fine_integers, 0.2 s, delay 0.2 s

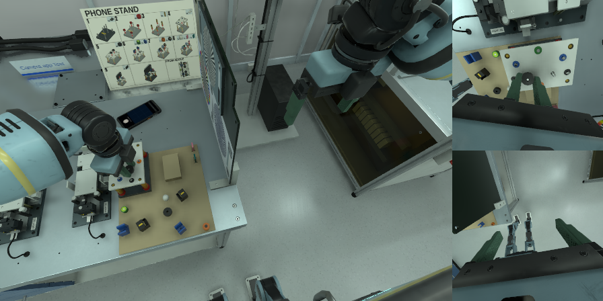R 393 -179 348, 0 0 -100, 0 -100 0, 110. L 508 247 109, 0 0 -100, 91 -42 0, 24. Base. Camera 195 80 655, 46 -18 -87, -30 -95 4
39275,-17921,34846,-31413,0,-8,11000,50762,24731,10859,-26456,-16934,-59,2386,0,0,0

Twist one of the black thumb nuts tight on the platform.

39327,-17885,34783,-31413,0,1,11000,50933,24733,10852,-31265,-3411,-287,1600,6,9,0
